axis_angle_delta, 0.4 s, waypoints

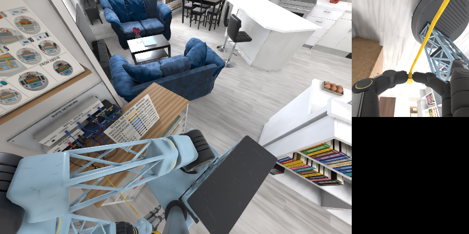R -69 364 917, -36 -26 -90, 47 -88 6, 8, tips 0 -17 157, 30 103 174, 0 14 160, -30 95 176. Base. Camera -7 158 1808, 41 -35 -84, -65 -76 0

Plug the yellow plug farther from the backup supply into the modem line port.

position: -1.2 -0.1 0.2; rotation: 0.20 -0.37 0.91 0.6; gripper: 0.0; thumb: 0.0 1.6 -1.0; index: 0.0 0.7 -0.5; middle: 0.0 -2.4 -1.6; ring: 0.0 0.0 0.0
